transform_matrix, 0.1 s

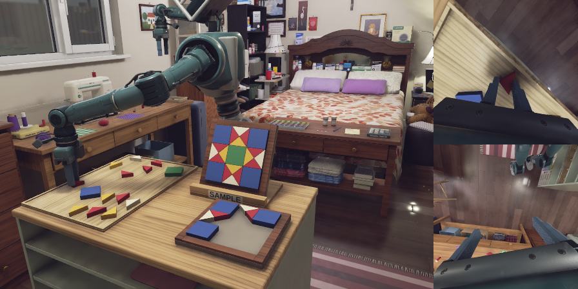R 343 -330 380, 0 0 -100, 0 100 0, 110. L 428 527 30, 0 0 -100, 15 -99 0, 28. Base. Camera -173 1464 461, 13 -94 -31, -99 -13 -3
right matrix: -1.000 0.000 0.000 0.343 0.000 1.000 0.000 -0.330 0.000 0.000 -1.000 0.380; gripper: 0.110
left matrix: 0.989 0.147 0.001 0.428 0.147 -0.989 -0.002 0.527 0.000 0.002 -1.000 0.030; gripper: 0.028
base: 0.000 0.000 0.000

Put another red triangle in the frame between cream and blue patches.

left matrix: 0.989 0.150 -0.001 0.428 0.150 -0.989 -0.003 0.526 -0.002 0.003 -1.000 0.029; gripper: 0.022
